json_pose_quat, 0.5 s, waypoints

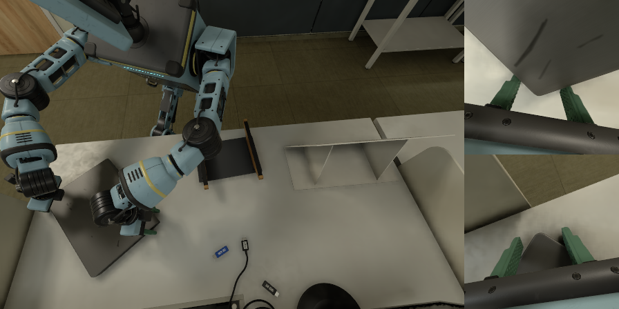R 683 -181 19, 13 -46 -88, -96 -27 0, 62. L 644 200 15, -10 27 -96, -95 -30 2, 62. Base. Camera 712 484 774, -46 -12 -88, -29 96 2
{"right": {"position": [0.683, -0.181, 0.019], "rotation": [0.150, 0.771, -0.587, 0.198], "gripper": 0.062}, "left": {"position": [0.644, 0.200, 0.015], "rotation": [0.080, -0.796, 0.587, 0.123], "gripper": 0.062}, "base": [0.000, 0.000, 0.000]}

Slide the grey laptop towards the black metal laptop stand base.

{"right": {"position": [0.664, -0.163, 0.017], "rotation": [0.146, 0.761, -0.605, 0.184], "gripper": 0.060}, "left": {"position": [0.651, 0.191, 0.014], "rotation": [0.075, -0.777, 0.616, 0.108], "gripper": 0.059}}
